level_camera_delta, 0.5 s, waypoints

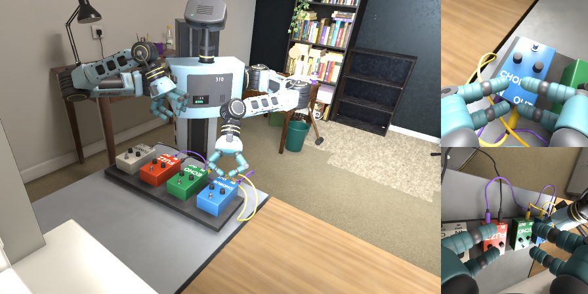R -123 393 853, 44 87 -21, 80 -49 -34, 40, tips 19 -28 112, 19 28 112, -19 28 112, -19 -28 112. L 46 506 676, -6 73 -68, -100 0 9, 12, tips 19 14 109, 19 -14 109, -19 -14 109, -19 11 106. Base. Camera 1324, 3 50 86, 100 -6 0

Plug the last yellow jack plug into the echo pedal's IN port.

R499500501500500500501t500500500i500500500m500500500r500500500 L518397549500499500522t500511500i500488501m500488501r500515503 B500500500
